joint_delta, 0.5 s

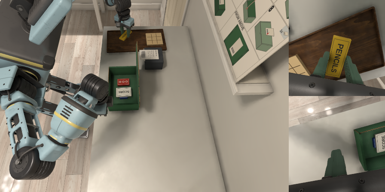R joints 137 67 -82 121 -75 105 -122, 420 -320 169, 0 0 -100, 4 100 0, 0. L joints 138 50 -100 107 -81 88 -67, 508 249 95, 1 -1 -100, -83 55 -1, 34. Torso joints 318. Base. Camera 554 -652 898, 5 48 -87, 100 -5 3

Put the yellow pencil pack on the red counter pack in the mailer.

R501500501500500501500501 L505341529498533498486490 B500500500
